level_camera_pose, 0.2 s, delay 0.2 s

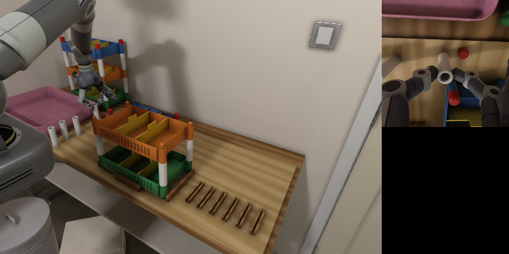R -455 506 1079, 2 100 5, 53 -5 84, 20, tips 0 -24 175, 30 108 170, 0 20 177, -30 102 173. Camera 1422, 1 50 87, 100 -3 0
R386626520502600505553495584020t500500500i500500500m500500500r500500500

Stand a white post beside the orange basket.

R395612512502600505553495584005t500508498m500488496r500496502
